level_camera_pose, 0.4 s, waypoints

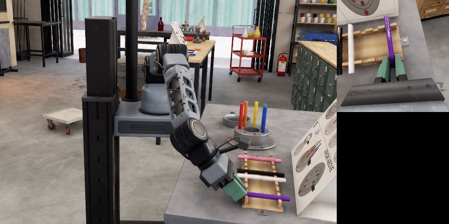R 189 450 853, 69 71 -14, -19 0 -98, 15. Base. Camera 1330, 1 28 96, 100 -3 0
R547612463569571486481500402015 B500500500

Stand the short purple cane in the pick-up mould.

R547612463569572487481500402000
